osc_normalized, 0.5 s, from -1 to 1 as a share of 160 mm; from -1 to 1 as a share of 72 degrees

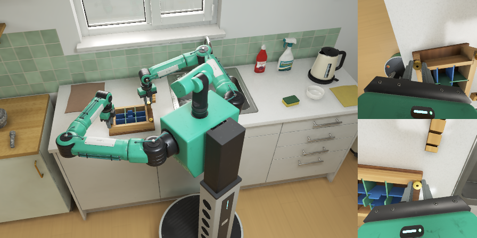R 594 -53 82, 0 -1 -100, -22 -97 0, 23. L 576 236 84, -1 0 -100, 65 -76 -1, 23. Base. Camera -728 727 1408, 57 -44 -70, -63 -78 -2

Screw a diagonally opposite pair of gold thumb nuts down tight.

[0.000, 0.000, 0.000, 0.002, -0.005, -0.808, 0.78, 0.000, 0.000, 0.000, -0.007, 0.001, -0.807, 0.78, 0.000, 0.000, 0.000]
